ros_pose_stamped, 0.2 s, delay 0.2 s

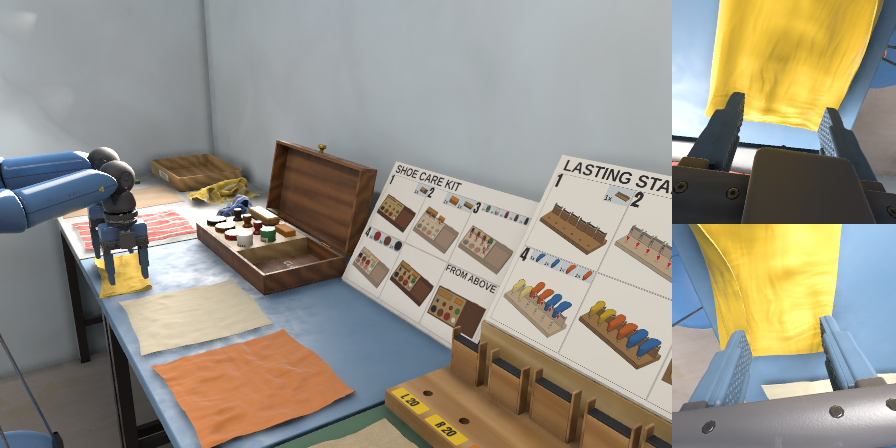R 409 -95 32, 0 0 -100, 100 -6 0, 61. L 423 94 30, -1 0 -100, -100 8 1, 67. Base. Camera 134 -1362 548, 52 79 -31, 83 -55 0
right_pose: {position: {x: 0.4091, y: -0.0951, z: 0.0325}, orientation: {x: -0.727, y: -0.687, z: 0.001, w: 0.000}}
right_gripper: {position: 0.0608}
left_pose: {position: {x: 0.4233, y: 0.0938, z: 0.0304}, orientation: {x: 0.678, y: -0.735, z: -0.003, w: 0.002}}
left_gripper: {position: 0.0673}
base: {forward: 0.0000, left: 0.0000, turn_left: 0.000}

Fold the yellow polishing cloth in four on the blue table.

right_pose: {position: {x: 0.4224, y: -0.0967, z: 0.0338}, orientation: {x: -0.755, y: -0.656, z: 0.001, w: 0.000}}
right_gripper: {position: 0.0358}
left_pose: {position: {x: 0.4520, y: 0.0923, z: 0.0318}, orientation: {x: 0.629, y: -0.777, z: -0.004, w: 0.002}}
left_gripper: {position: 0.0341}
base: {forward: 0.0001, left: 0.0000, turn_left: 0.000}
